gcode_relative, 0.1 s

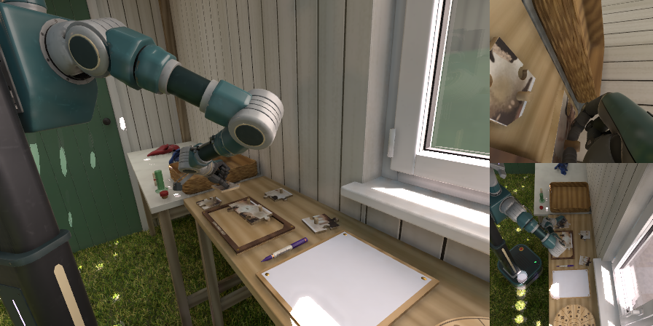R 415 -261 72, 35 -59 -73, 88 48 4, 1, tips 18 34 106, 20 56 108, 7 45 63, -10 43 56, -22 42 51. Base. Camera -377 -585 422, 91 29 -30, 28 -96 -9

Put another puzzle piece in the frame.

G91 G1 X-8.8 Y0.2 Z-0.9 A0.2 B0.1 C-6.2 S0.0
